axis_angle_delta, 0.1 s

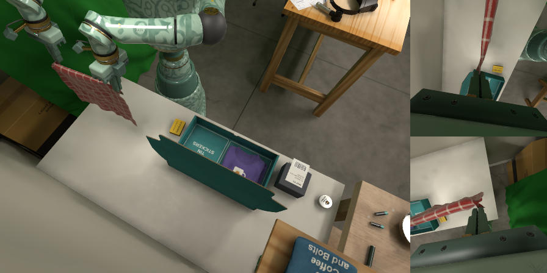R 517 -114 1209, 16 -1 -99, -1 -100 1, 2. L 519 142 1210, 16 0 -99, -99 0 -16, 2. Base. Camera 792 599 1864, -36 -17 -92, -46 89 2

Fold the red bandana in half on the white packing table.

right position: 2.3 -1.2 0.5; rotation: 0.00 -1.00 0.02 3.2; gripper: 0.4
left position: 2.4 -1.1 0.6; rotation: -0.03 -1.00 0.00 3.3; gripper: 0.0
base: 0.0 0.0 0.0
